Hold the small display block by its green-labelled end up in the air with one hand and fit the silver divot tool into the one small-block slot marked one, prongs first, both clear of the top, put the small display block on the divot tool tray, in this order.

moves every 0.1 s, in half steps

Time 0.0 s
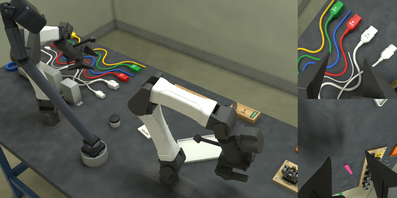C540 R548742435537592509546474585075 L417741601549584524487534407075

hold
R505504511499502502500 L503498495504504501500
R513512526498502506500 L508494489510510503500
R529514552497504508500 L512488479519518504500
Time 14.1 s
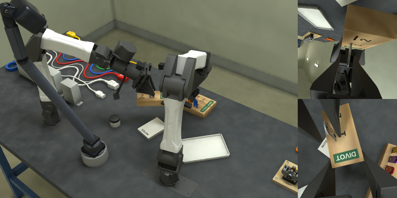C540 R493740528441580510514498599061 L487729525584553494507500600028

hold
L496512499
L481502499500500503500
R493482500503502507500 L460492501
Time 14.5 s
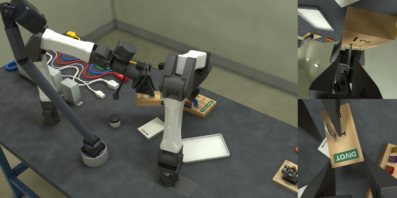C540 R493740528441580510514498599061 L486729525584554494508500600030

R507488483501500506500 L436478504
R527496462498498503500 L417468503500498500500
R554504440498496503500 L406462505
R575508425498494503500 L398462502500498500540
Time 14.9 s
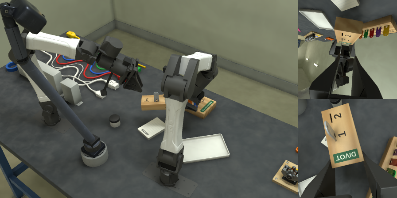C540 R500742522442581508512498599061 L473723526584553494507500600031

R588506418499490504500 L400470500499500502540
R594508415500490503500 L407478500500500503533
R596512413503490502500 L426488501
R596514416508490499500 L446494501
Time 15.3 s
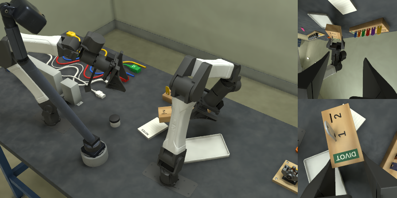C540 R517745508443582506505497600061 L459718526585553494507500600074

R596514413511488495500 L466500500
R594512412509488494500 L480504501
R591516410503490495500
R583524414498490499500
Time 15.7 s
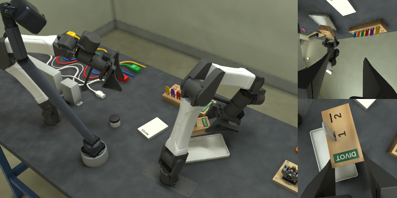C540 R535750493450586506497491600061 L457717526584553494507500600074

R562548429491492509500
R539568449487496518500
R511574466488498521500
R492564480491500516500
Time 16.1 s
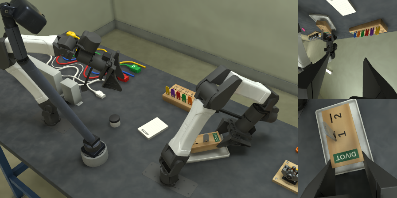C540 R543763485445584499494497600061 L457717526584553494507500600074

R485544490
R481528492
R487518494
R492514497498500506500
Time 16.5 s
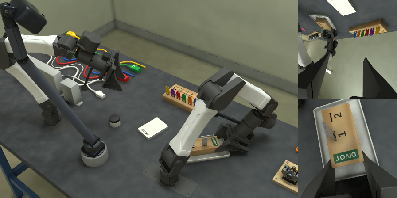C540 R541766484443582499494498600061 L457717526584553494507500600074

hold
hold
R497512498499500504515
hold
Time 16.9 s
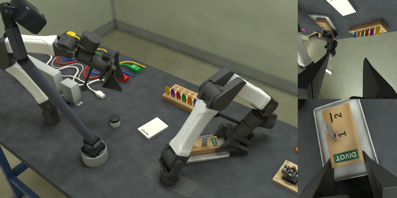C540 R541767484442582499494498600074 L457717526584553494507500600074

hold
hold
R504494501501500496500
R518470503500500486500
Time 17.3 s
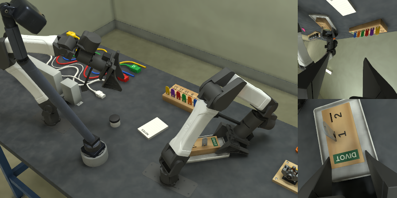C540 R541767484442581498494498600075 L457717526584553494507500600074

R534444504501502474500
R551422504504502463500
R557412506507502459500
R557410506507502459500
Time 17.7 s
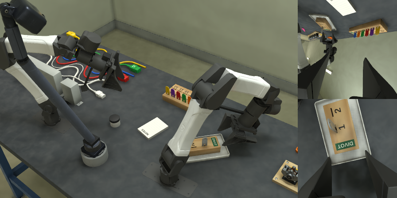C540 R549755486459591501494496600075 L457717526584553494507500600074

R549420503504502463500
R539436503504502471500
R527456500502502480500
R516472499
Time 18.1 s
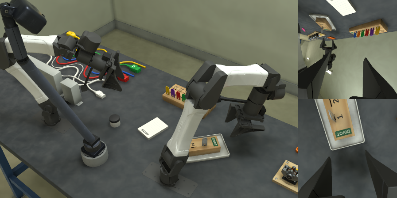C540 R555747486473596503493495600075 L457717526584553494507500600074

hold
hold
hold
hold
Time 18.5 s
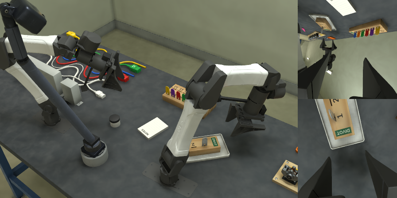C540 R555746486473596503493495600075 L457717526584553494507500600074

hold
hold
hold
hold
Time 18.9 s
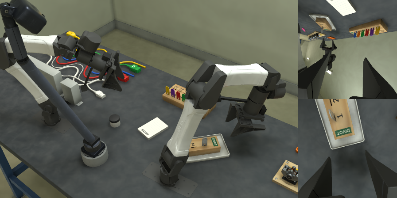C540 R555746486473596503493495600075 L457717526584553494507500600074

done
